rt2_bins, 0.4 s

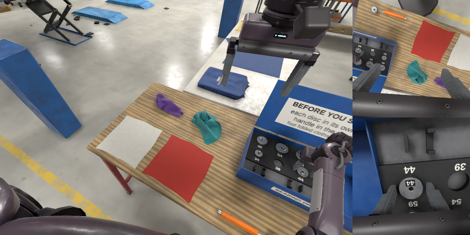R 558 -412 93, 0 0 -100, 20 98 0, 53. L 441 -54 550, 0 0 -100, 0 100 0, 110. Base. Head 17 49. Camera 131 21 759, 63 20 -75, 30 -96 0

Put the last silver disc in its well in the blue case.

0 109 134 152 121 97 129 132 128 128 128 128 128 128 0 128 128 128 128 128
